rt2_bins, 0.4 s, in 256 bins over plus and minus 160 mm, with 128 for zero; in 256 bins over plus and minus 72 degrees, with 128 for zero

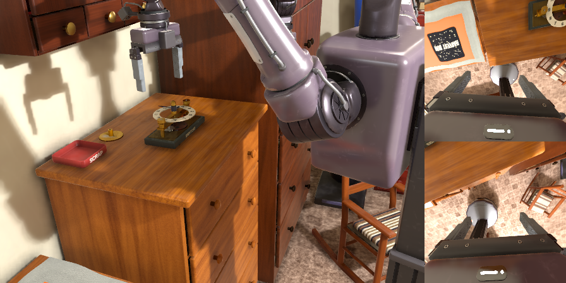R 417 -252 195, 0 0 -100, 1 -100 0, 110. L 471 199 291, 0 0 -100, 0 -100 0, 110. Base. Camera -220 840 574, 58 -69 -43, -78 -63 -4

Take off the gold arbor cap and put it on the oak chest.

0 128 128 128 128 128 128 0 128 128 128 128 128 128 0 174 64 140
